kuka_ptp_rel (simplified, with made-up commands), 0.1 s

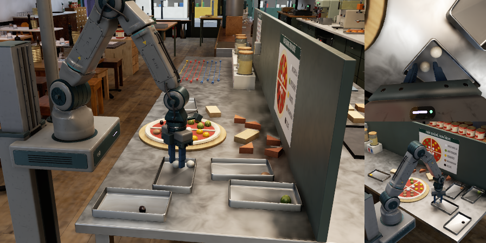R joints 20 29 7 124 -7 27 -55, 459 -101 25, 0 0 -100, 73 -69 0, 40. Torso joints 556. Base. Camera 607 -1195 564, -11 94 -34, 99 12 0

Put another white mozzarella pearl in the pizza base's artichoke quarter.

GRIP(24.3)
